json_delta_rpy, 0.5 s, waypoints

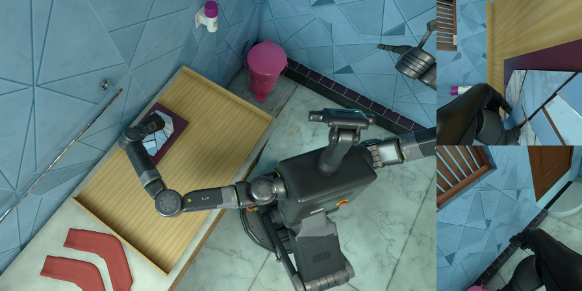R 384 -376 367, 80 -5 -59, -28 -92 -29, 96, tips 15 -12 123, 21 106 124, 4 106 125, -13 107 122, -28 104 102. L 548 551 51, 66 8 -75, -9 100 3, 15, tips 15 -25 124, 15 -65 125, 7 -44 64, -10 -42 58, -21 -41 52. Base. Camera -20 391 1103, 33 -8 -94, -30 -95 -3

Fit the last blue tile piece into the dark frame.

{"right": {"position": {"x": -0.1, "y": 0.0, "z": 0.0}, "rotation": {"roll": 0.1, "pitch": 0.0, "yaw": 0.0}}, "left": {"position": {"x": -2.9, "y": -1.6, "z": 27.5}, "rotation": {"roll": -0.2, "pitch": 0.4, "yaw": 0.7}, "grip": 0.32, "thumb": {"thumb_x": -0.1, "thumb_y": 13.2, "thumb_z": 0.0}, "index": {"index_x": 0.1, "index_y": -15.5, "index_z": 0.0}, "middle": {"middle_x": 0.0, "middle_y": 0.5, "middle_z": 5.8}, "ring": {"ring_x": 0.0, "ring_y": 0.5, "ring_z": 4.7}, "little": {"little_x": 0.0, "little_y": 1.1, "little_z": 3.7}}, "base": {"forward": -0.1, "left": 0.1, "turn_left": 0.0}}
